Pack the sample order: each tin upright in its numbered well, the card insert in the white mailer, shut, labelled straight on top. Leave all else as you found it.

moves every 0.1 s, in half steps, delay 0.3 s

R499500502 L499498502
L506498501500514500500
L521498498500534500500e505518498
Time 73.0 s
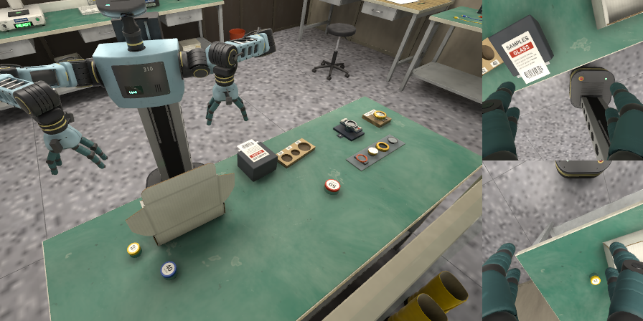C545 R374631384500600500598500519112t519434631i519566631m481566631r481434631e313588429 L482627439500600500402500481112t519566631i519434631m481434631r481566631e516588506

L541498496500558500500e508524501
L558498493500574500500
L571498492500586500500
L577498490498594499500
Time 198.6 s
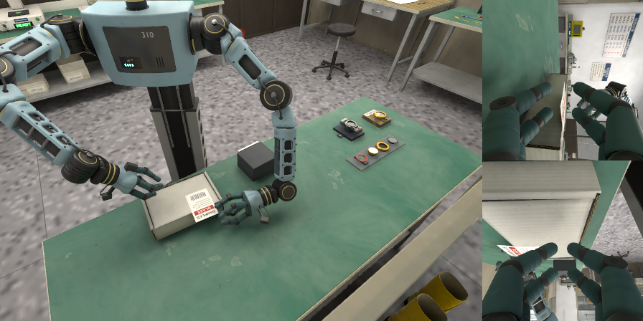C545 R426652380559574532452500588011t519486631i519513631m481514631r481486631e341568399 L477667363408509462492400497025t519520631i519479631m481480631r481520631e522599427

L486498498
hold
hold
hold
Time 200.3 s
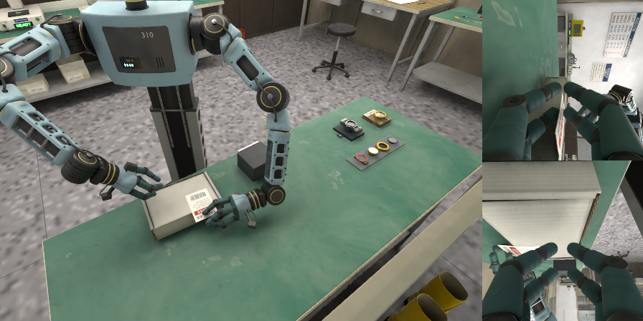C545 R426652380559574532452500588011t519486631i519513631m481514631r481486631e341568399 L470667360408509462492400497000t519508631i519492631m481490631r481507631e520600425

Li500502499m500503500r500498499
Lt500496498i500507497m500504498r500493497
Lm500504497
Lt500495498i500507497
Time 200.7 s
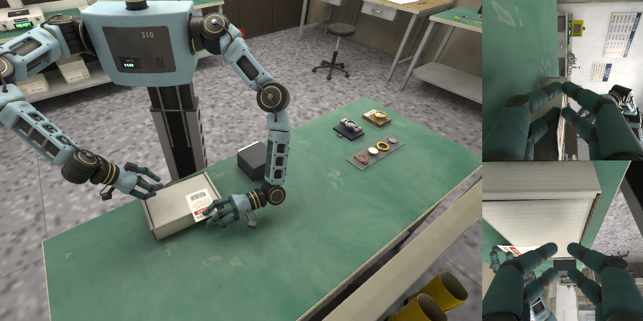C545 R426652380559574532452500588011t519486631i519513631m481514631r481486631e341568399 L470667360408509462492400497000t519506632i519493632m481492632r481507632e520600425

hold
L497496501m500505498
L497490503494500499500
L497480503488500497500
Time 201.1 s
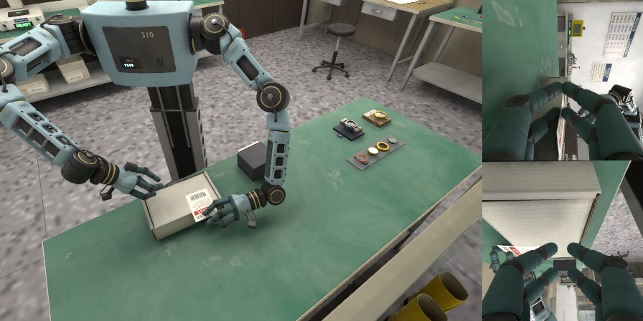C545 R426652380559574532452500588011t519486631i519513631m481514631r481486631e341568399 L470667360408509462492400497000t519505631i519493632m481491631r481505631e520600425

L495468506479500493500t500497498
L494458508473500488500i500506497
L492450512468500488500
L491446516466500487500
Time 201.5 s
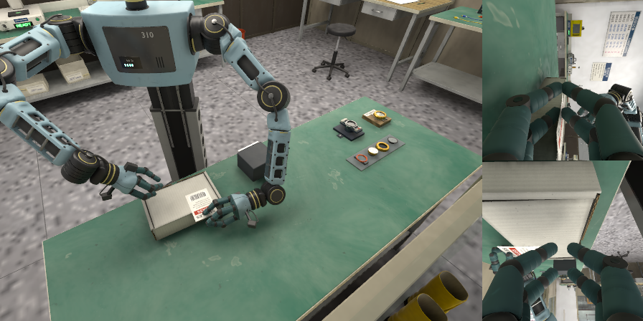C545 R426652380559574532452500588011t519486631i519513631m481514631r481486631e341568399 L470665360408508462491400500000t519505631i519493632m481491631r481505631e522598426

L489444519468502488500
L488446521470502489500i500505498
L488452523475502491500t500497499
L488458523479502493500
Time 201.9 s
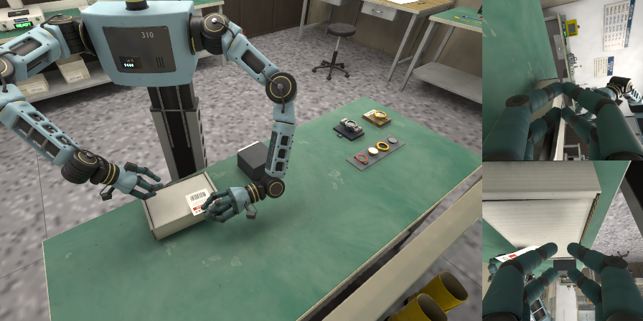C545 R426652380559574532452500588011t519486631i519513631m481514631r481486631e341568399 L469658361409508460484403518000t519506631i519494631m481491631r481505631e529592430

L490472517
Li500504498
L496494505t500497499
hold
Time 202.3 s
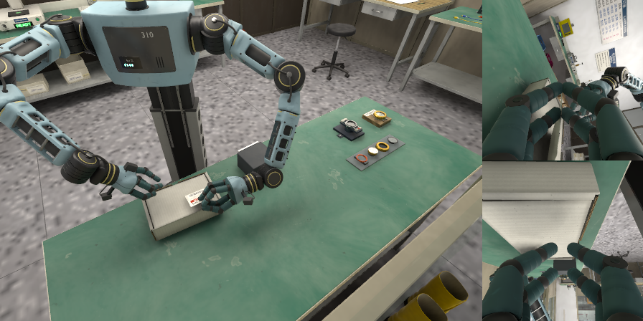C545 R426652380559574532452500588011t519486631i519513631m481514631r481486631e341568399 L467650365409508459478407531000t519506631i519494631m481492631r481504631e533587435

hold
Lt500498499
L494490504497500501500
L486478507497498503500
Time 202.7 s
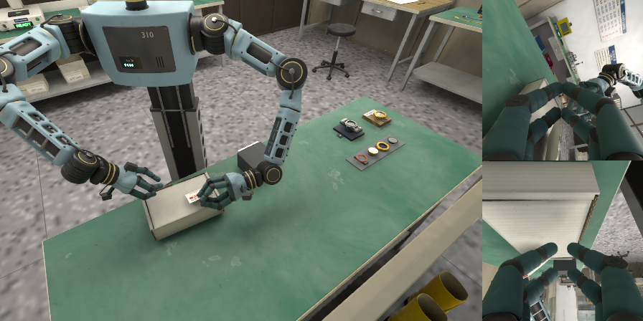C545 R426652380559574532452500588011t519486631i519513631m481514631r481486631e341568399 L467649365409508460478408532000t519506631i519493631m481492631r481504631e534587435

L473472512
L457480518
L445490521499500502500
L438498525i500504498
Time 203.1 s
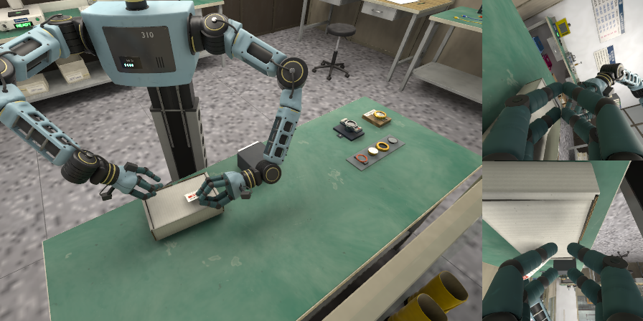C545 R426652380559574532452500588011t519486631i519513631m481514631r481486631e341568399 L465647366409506459479408533000t519506631i519493631m481492631r481504631e534586436

L438500525
L441502524
L452500520
L470500513
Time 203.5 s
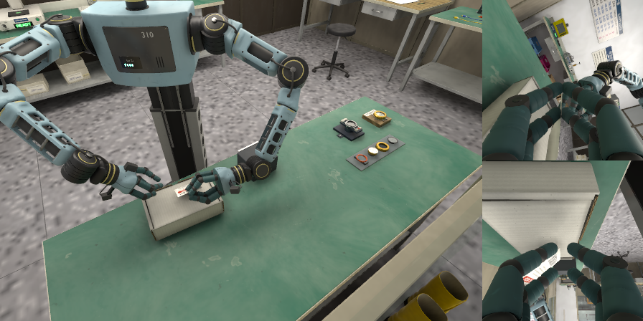C545 R426652380559574532452500588011t519486631i519513631m481514631r481486631e341568399 L456646369409505459480408534000t519506631i519493631m481492631r481504631e534587436

Lm500504498
hold
hold
Lt500498499r500496498
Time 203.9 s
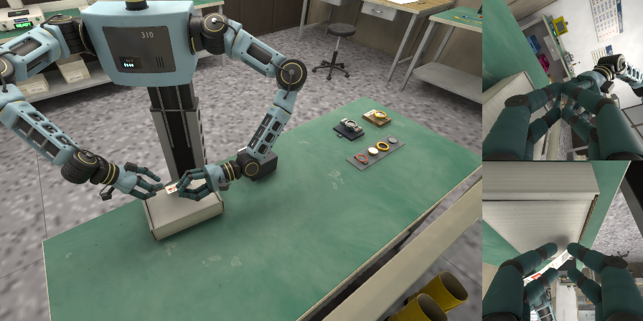C545 R426652380559574532452500588011t519486631i519513631m481514631r481486631e341568399 L450646372409505459480408534000t519506631i519493631m481492631r481504631e534588436

hold
R500500504500504500500 L497504501
R503500508500512500500 L497512501i500503498
R509502510500522500500 L497518501
R513502515500530500500 L497522501496500498500
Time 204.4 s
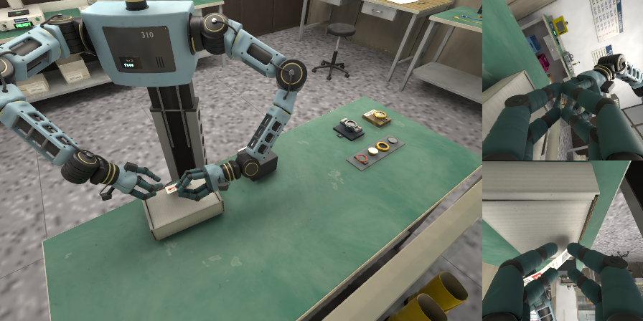C545 R426652380559574532452500588011t519486631i519513631m481514631r481486631e341568399 L450646372409505459480408534000t519506631i519493631m481491631r481504631e533588436

R517502516500536500500 L500518500486500492500t500499499
R518504519498540499500 L498510499466500483500
R518504519498540499500 L500504500450500474500
R518504519500540500500 L499504502441500470500
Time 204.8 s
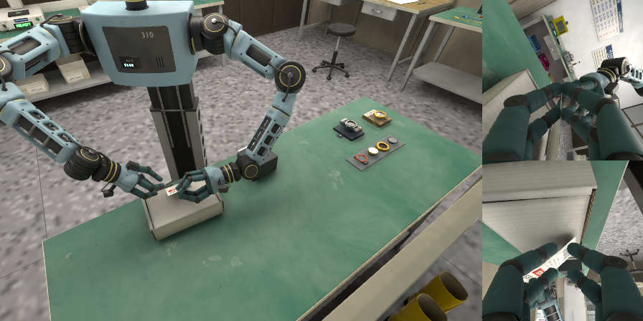C545 R428653381562574525464500593011t519486631i519513631m481514631r481486631e340566399 L450649371409505459479408535000t519506631i519493630m481491631r481504631e532590435

R520504520501540498500 L498508504443498470500
R520504520501540498500 L496510505450500474500t500498499
R516504518500536500500 L495512506462500481500
R511502514500530500500 L497512507477500488500i500504499
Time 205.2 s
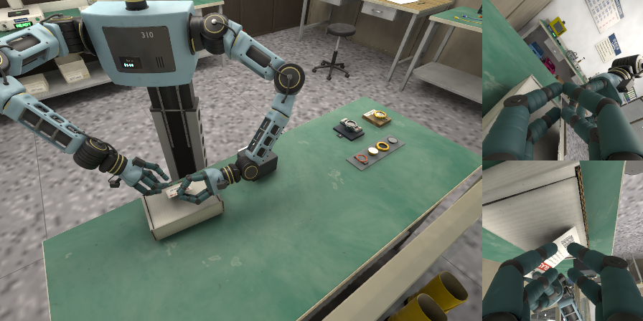C545 R431654383566575509486500599011t519486631i519513631m481514631r481486631e342561399 L450650371410507458468425557000t519507630i519493630m481491631r481504631e532591436

R507502510500522500500 L498508505
R504500506
L497500503498500499500
hold
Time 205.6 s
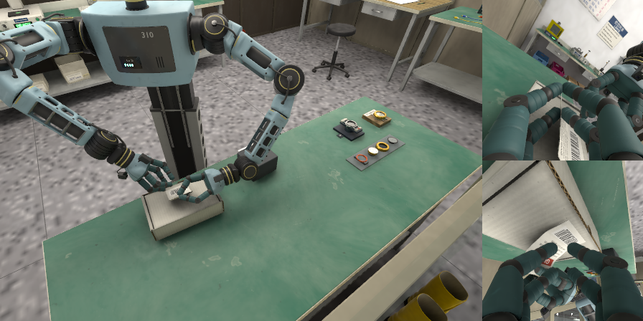C545 R434654386567574496506500600011t519486631i519513631m481514631r481486631e347557398 L450653372411507456460442571000t519506630i519493630m481491631r481504631e532593437

hold
hold
R506504505
R516510507
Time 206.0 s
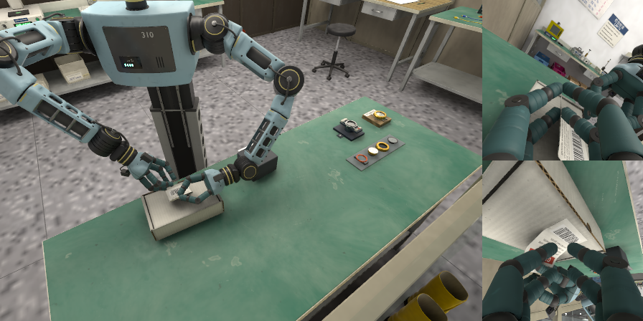C545 R434655386567574494510500600011t519486631i519513631m481514631r481486631e348556398 L450653372411507456460443572000t519506630i519493631m481491631r481504631e532593437

R526518510
R530524511
R525524509
R516524507
